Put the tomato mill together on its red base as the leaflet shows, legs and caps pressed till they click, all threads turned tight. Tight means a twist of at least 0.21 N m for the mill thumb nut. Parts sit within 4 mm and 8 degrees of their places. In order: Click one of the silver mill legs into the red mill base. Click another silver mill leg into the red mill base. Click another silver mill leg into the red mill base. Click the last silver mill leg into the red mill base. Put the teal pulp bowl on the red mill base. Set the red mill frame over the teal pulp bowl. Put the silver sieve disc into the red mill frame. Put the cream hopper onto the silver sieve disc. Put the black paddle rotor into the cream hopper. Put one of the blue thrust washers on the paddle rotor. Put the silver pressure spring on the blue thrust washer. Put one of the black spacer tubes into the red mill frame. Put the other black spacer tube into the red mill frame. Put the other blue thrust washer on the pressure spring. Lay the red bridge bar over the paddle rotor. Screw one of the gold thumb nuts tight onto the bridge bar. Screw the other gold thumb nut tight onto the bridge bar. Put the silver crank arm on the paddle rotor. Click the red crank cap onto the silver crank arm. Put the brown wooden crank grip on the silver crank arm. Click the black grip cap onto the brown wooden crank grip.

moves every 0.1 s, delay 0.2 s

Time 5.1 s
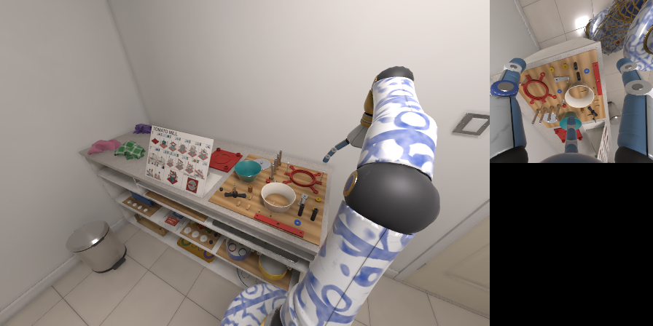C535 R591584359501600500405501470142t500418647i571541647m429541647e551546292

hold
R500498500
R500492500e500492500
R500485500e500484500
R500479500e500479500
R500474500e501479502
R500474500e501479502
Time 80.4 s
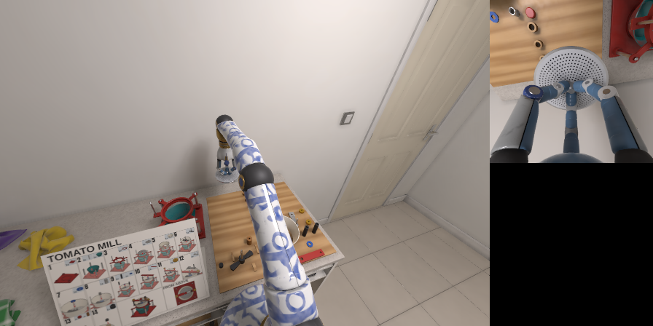C535 R481630414500600501408499538007t500488646i510506645m490506646e511579338

hold
hold
Ri477486483 B500502500
B500508500
B500517500
B500527500
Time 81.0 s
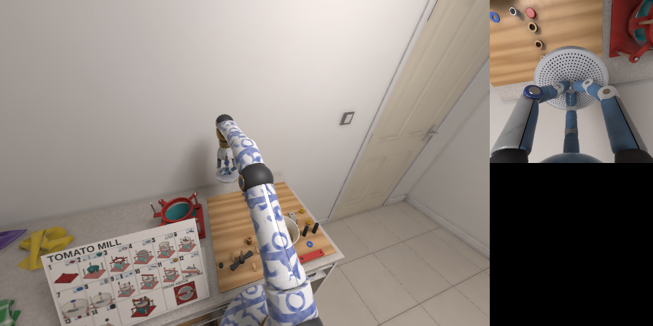C535 R481630414500600501408499539007t500488646i510506645m490506646e509579338

B500536500
B500542500
B500547501
B500550501
B500552500
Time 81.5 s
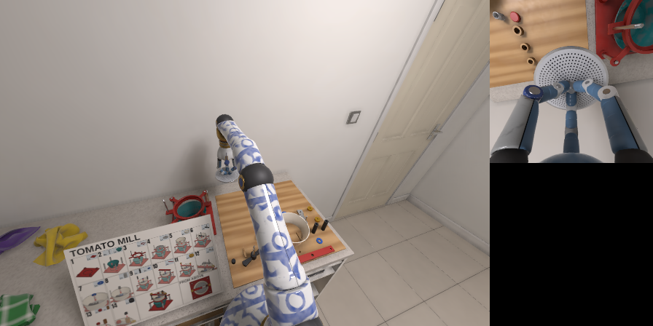C535 R481630414500600501408499539007t500488646i510506645m490506646e508579338

B500551500
B500548500
B500544501
B500538501
B500531500
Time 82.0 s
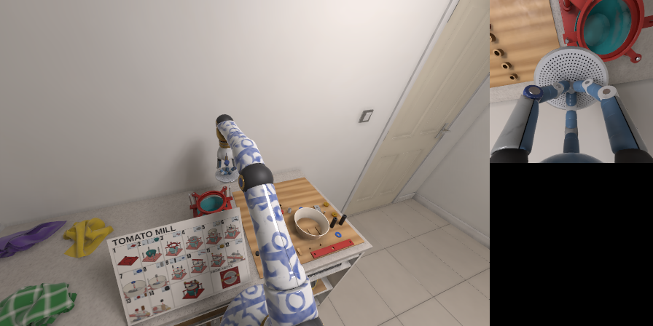C535 R481630414500600501408499539007t500488646i510506645m490506646e508579338

B500522500
B500512500
hold
hold
hold
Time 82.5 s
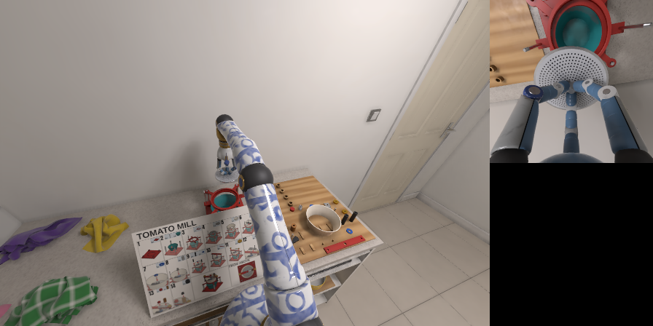C535 R481630414500600501408500539007t500488646i510506645m490506646e511579339

hold
R499503496
R499507491
R497513484
R496520476
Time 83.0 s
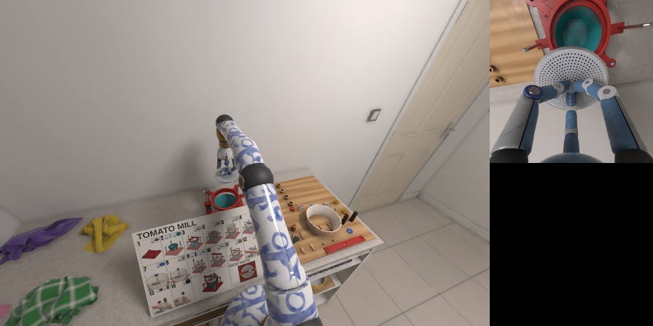C535 R481631413500600501408499539007t500488646i510506645m490506646e511576336

R495528470499499500500
R494531468
R495527472
R497520479
R499510489
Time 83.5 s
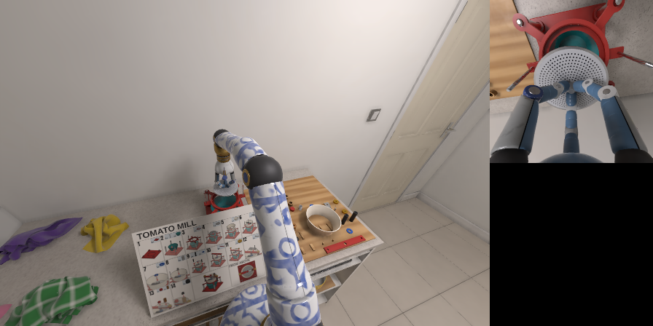C535 R478645400500600500407500538007t500488646i510506645m490506646e514564327

hold
hold
hold
R500500500
hold
R499500500
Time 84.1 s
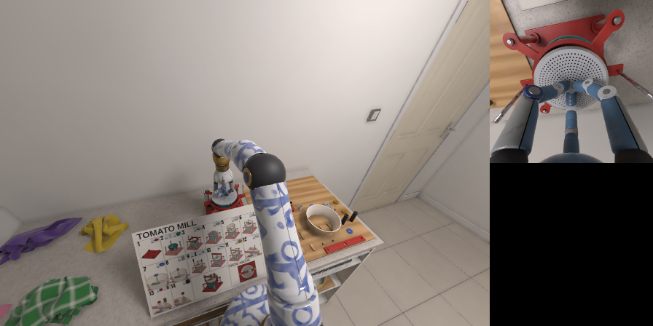C535 R478648396499600500407499538007t500488646i510506645m490506646e514563326

R499500500
hold
hold
R501508500501500499500
R502517500
R501516499501501499500
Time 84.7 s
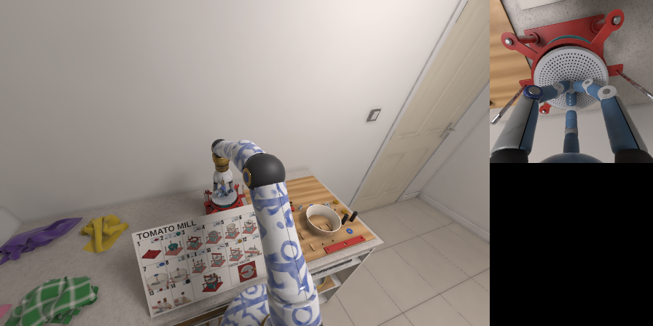C535 R478650396500600501407500538007t500488646i510506645m490506646e513564326

R501510500
R500504500
R500502500i477485483m523486483
R500501500
hold
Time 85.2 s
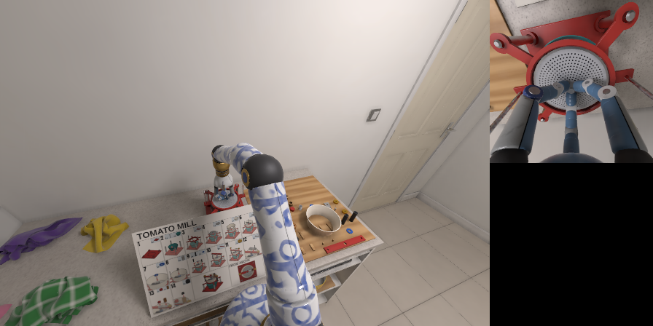C535 R478655396501600502408500539009t500487646i511506646m489506646e513564327

Rt500514492i482489488m518489488
Rt500505498i494496497m506496497
R500500500t500499500i501500500m499500500
Rt500499500i501501500m499501500
R500500500t500499500i501501500m499501500
R500495500t500498500i501501500m499501500
R501487500t500494500i505503500m495503500
R507478499t500488500i510506500m489506500
R514472498t500485500i514508500m486508500
R521472497500499500500t500483500i516509500m484509500
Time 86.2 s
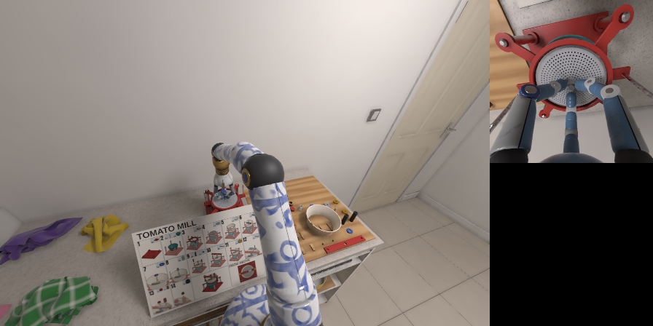C535 R479650396501600502408500539023t500479646i516510646m484509646e514563325

R526473497t500483500i517509500m484510500
R529475496t500482500i517509500m483510500
R531477496t500482500i516510500m483510500
R533481496t500482500i516510500m484509500
R535486496t500483500i516510500m484509500
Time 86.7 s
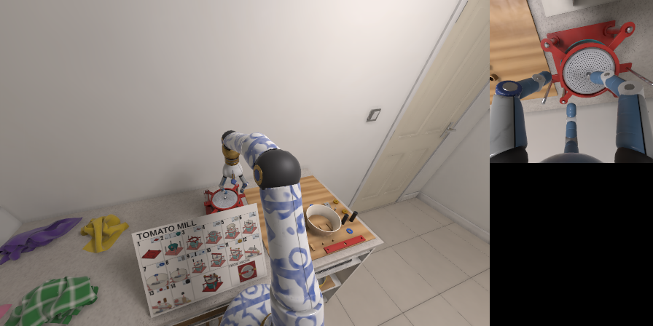C535 R493636394500600502407500538079t500451647i541523646m459524647e521556318

R536494496t500483500i516509500m484509500
R537502495t500483500i516509500m484509500
R537508495t500484500i516509500m484509500
R536511495t500483496i515509496m485509496
R536512496t500486494i514508493m486508493
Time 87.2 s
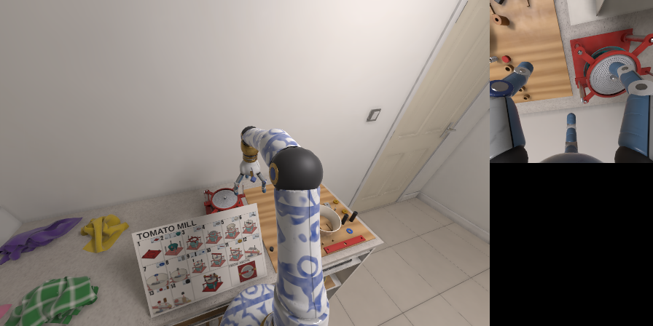C535 R512634392500600501407500538139t500423647i567539647m433539647e528552313

R536513496t500486492i512506492m489507492
R536513496t500490494i508504494
R536513495
R535513495t500499499
R535513496500500500500m499500499
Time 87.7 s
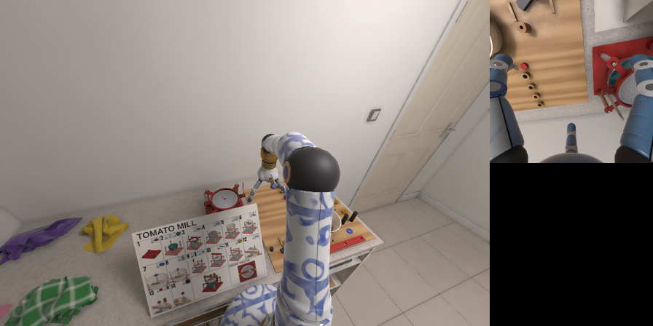C535 R532641390500600501407500538142t500403638i583547638m418548639e534551312

R536513496
R536514496
R536514495
R536513495
R536513495
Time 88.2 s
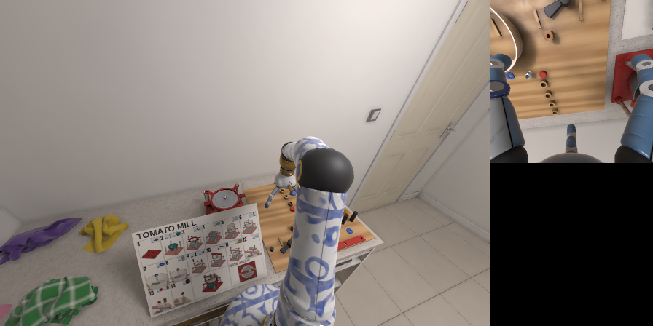C535 R551648387500600501407500538142t500404638i583548638m417548638e541552313

R536513496
R536513496500500500500
R536513496
R536513496
R536513496
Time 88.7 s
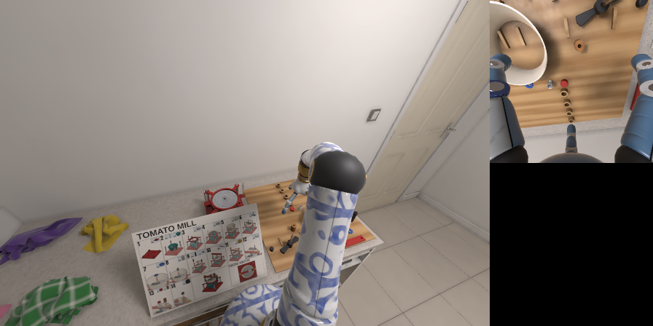C535 R570656385500600500407500537142t500404638i583548638m417548638e548556315

R535513496
R536513495
R536513495
R535513496
R532512497
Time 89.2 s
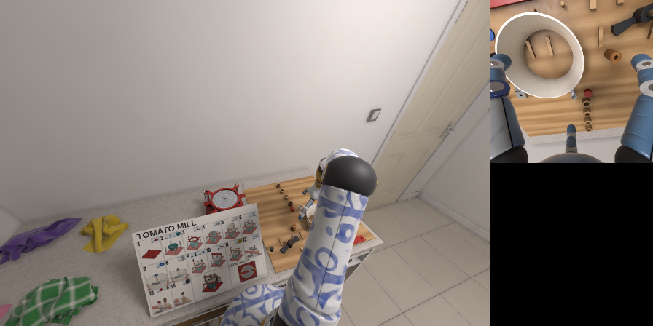C535 R589663382500600500407500537142t500404638i583548638m417548638e558561318

R527511497
R516506498
R506501499
hold
R500500500
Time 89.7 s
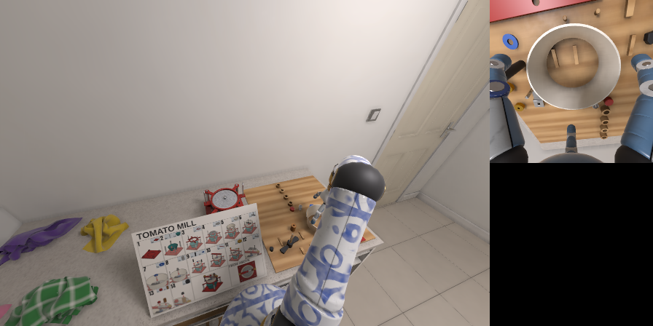C535 R600667381500600500407500537142t500404638i583548638m417548638e564565319

R500501499t500502501i498499501m502499501
R498507495t500505503i495498503m504498503
R497513490t500502501i499500501m501500501
R497515492t500504502i496498502m504498502
R499514497t500499500i501500500m499500500
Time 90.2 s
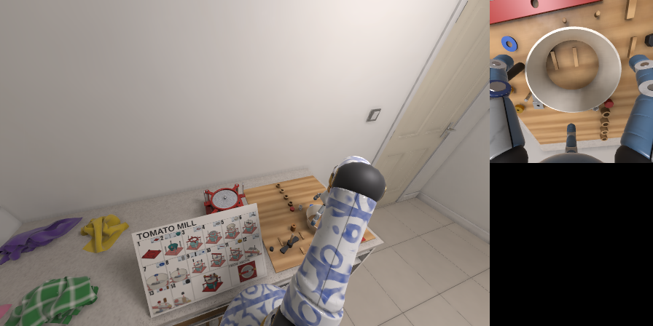C535 R600670379500600500407500537142t500407640i580547639m419547639e564565319

R500509500
Rt500498499
R500500500
hold
Rt500504502i497499502m504498502
Rt500510506i492496506m508495506
